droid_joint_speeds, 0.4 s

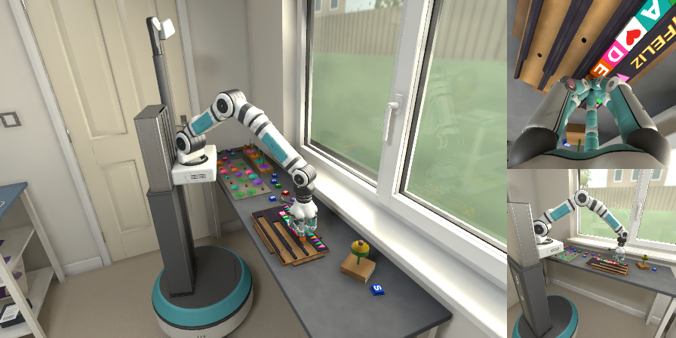R joints 44 48 82 0 50 -40, 506 -437 56, 0 0 -100, 100 -7 0, 8, tips 0 -12 147, 11 -4 147, 7 10 147, -7 10 146, -12 -4 146. Torso joints 647. Base. Camera 253 -1343 776, 7 90 -42, 99 -10 -6

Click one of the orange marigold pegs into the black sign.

[0.00, 0.09, -0.01, 0.00, -0.08, 0.00, 1.00, 0.000, 0.011, -0.007, -0.012, 0.004, -0.006, -0.010, -0.012, -0.007, 0.007, -0.012, -0.007, 0.014, 0.005, -0.006, -0.001, 0.000, 0.000, 0.000]
